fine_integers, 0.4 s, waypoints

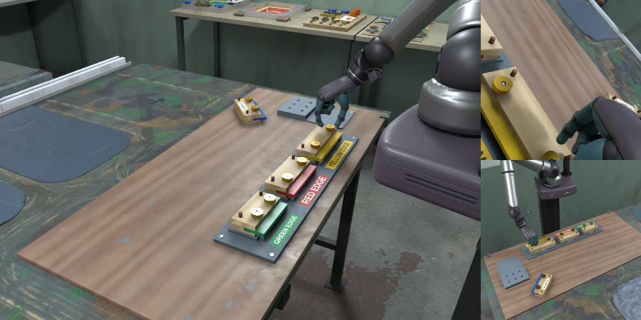R 436 -244 71, 1 -1 -100, 80 60 0, 19, tips 15 23 124, 15 71 126, 7 44 74, -10 40 66, -21 39 60. Base. Camera -96 808 602, 55 -67 -50, -77 -64 1
43642,-24410,7123,14077,27944,-89,1917,1497,2291,12445,1464,7050,12559,665,4367,7442,-977,4038,6605,-2099,3935,5970,0,0,0

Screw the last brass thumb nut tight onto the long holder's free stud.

43557,-24646,6997,-3316,31210,-30,1899,1484,2304,12444,1448,7013,12556,657,4385,7392,-982,4107,6595,-2072,3940,5979,-7,-7,-3
